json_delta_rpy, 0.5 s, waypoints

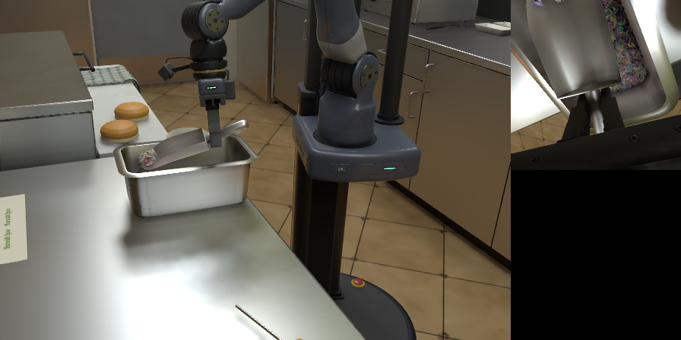R 359 -339 123, 19 7 -98, -98 -2 -19, 16. Camera 1352 -358 517, -90 9 -42, 9 100 2

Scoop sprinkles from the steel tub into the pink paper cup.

{"arm": {"position": {"x": -1.3, "y": 8.5, "z": 11.7}, "rotation": {"roll": -21.9, "pitch": -2.2, "yaw": 0.5}, "grip": 0.00}}
